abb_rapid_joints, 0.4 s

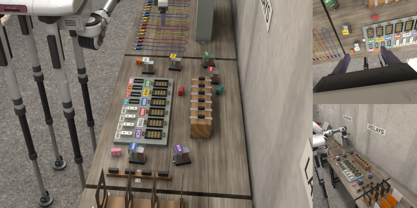R joints -74 113 57 109 55 111 129, 598 74 383, 0 0 -100, 4 -100 0, 90. Torso joints 672. Base. Camera 749 -1729 1312, -8 77 -63, 100 10 -1
MoveAbsJ [-73.5,112.8,56.7,108.8,55.2,110.9,128.7], vmax, fine, tool0;
g_MoveTo 90.1;
Set_torso [672.4];
Set_base [0.0,0.0,0.0];

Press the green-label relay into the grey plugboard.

MoveAbsJ [-71.2,107.2,67.3,103.4,67.1,107.0,134.8], vmax, fine, tool0;
g_MoveTo 74.0;
Set_base [-0.1,-0.1,0.0];
